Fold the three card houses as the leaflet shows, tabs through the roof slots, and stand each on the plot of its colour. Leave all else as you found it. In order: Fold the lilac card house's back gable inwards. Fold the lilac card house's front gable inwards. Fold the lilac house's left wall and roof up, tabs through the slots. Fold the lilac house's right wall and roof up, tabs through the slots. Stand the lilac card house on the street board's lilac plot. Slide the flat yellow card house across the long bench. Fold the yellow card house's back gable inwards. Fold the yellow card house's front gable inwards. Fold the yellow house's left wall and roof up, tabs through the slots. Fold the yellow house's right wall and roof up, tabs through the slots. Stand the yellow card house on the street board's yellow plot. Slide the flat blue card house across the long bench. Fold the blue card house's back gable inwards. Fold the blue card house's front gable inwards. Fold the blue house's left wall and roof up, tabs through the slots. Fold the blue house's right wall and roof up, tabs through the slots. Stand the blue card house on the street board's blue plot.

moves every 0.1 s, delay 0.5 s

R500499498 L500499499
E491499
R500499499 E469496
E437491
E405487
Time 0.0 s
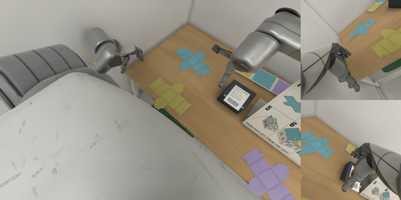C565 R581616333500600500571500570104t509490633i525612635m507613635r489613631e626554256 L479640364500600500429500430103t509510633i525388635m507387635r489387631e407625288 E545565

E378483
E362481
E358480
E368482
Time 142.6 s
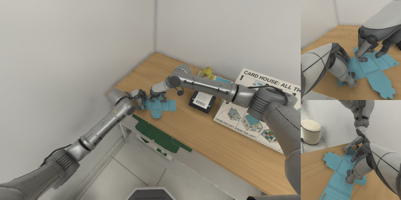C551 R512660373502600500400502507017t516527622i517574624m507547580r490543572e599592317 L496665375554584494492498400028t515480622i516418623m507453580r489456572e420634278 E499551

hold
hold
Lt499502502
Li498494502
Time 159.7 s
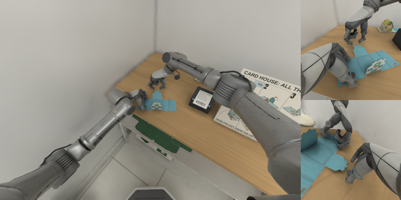C552 R512664402501600499400501506017t516527622i518574624m507547580r490543572e570588328 L496665375554584494491498400029t515481622i516418623m507453580r489456572e420634278 E499551

R503507495
R504503494 Li498493502
R505503495e508500499
R503502497i499501501
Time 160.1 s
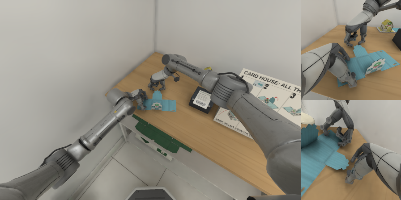C552 R512664402502600500400502506017t516527622i518574624m507547580r490543572e570588328 L496665375554584494491499400029t515481622i516418623m507453580r489456572e420634278 E499551

R503499498
R502496498
R501493498
R500490498i500499500
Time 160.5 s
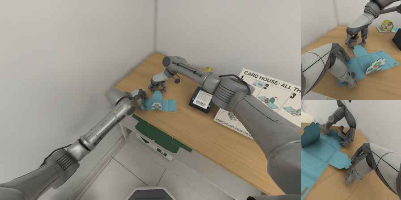C551 R513666400501600500400501507017t516527622i518574623m507547580r490543572e574589327 L496666375554584494491499400029t515481622i516418623m507453580r489456572e420634278 E499551

R500486496
R500483493
R500482490
R500483486i500500499
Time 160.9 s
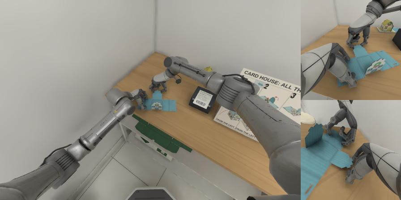C552 R514665399502600500400502507018t516527622i517575624m507547580r490543572e576588327 L496665375554584494491498400029t515481622i516418623m507453580r489456572e420634278 E499551

R499485483
R498488480
R497492478e518496495
R497496476
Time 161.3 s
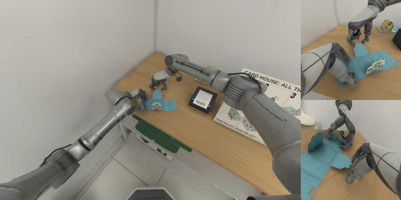C552 R514658397502600500400502507017t516527622i517575624m507547580r490543572e583586326 L496665375554584494491499400029t515481622i516418623m507453580r489456572e420634278 E499551

R496503475i500499500
R495509476 Li497493502
R496515479
R497519482 Lt499505503
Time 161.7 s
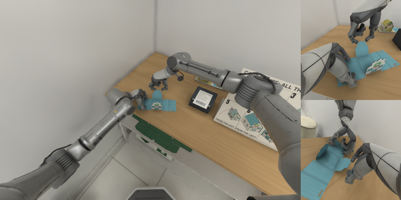C552 R514652389502600501400502507018t516527622i517575623m507547580r490543572e593584324 L496665375554584494491499400029t515481622i516418623m507453580r489456572e420634278 E499551

R497519487
R498517491
R499513495i500501501
R500509497
